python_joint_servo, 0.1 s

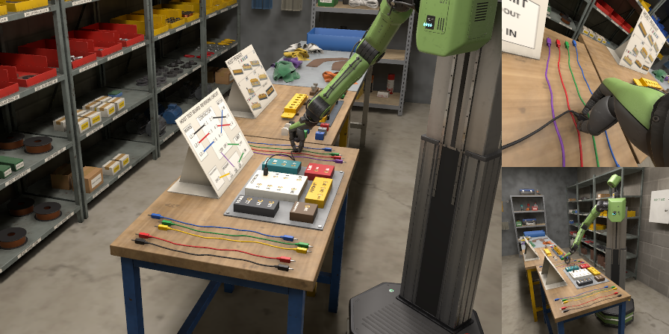R joints -31 40 72 -47 110, 149 -564 820, 0 2 -100, -1 -100 -2, 7, tips 15 31 125, 15 62 126, 6 44 74, -10 41 66. Torso joints 924. Base. Camera 1613 1073 1676, -55 -73 -40, -80 60 1
arm.servo_j([-0.545, 0.698, 1.251, -0.826, 1.919])
arm.gripper.move(0.007)
arm.move_thumb(0.015, 0.031, 0.125)
arm.move_index(0.015, 0.062, 0.126)
arm.move_middle(0.006, 0.044, 0.074)
arm.move_ring(-0.010, 0.041, 0.066)
torso.move(0.924)
base.move(0.000, 0.000, 0.000)

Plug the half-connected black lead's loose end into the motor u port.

arm.servo_j([-0.538, 0.693, 1.240, -0.826, 1.907])
arm.move_ring(-0.010, 0.041, 0.065)
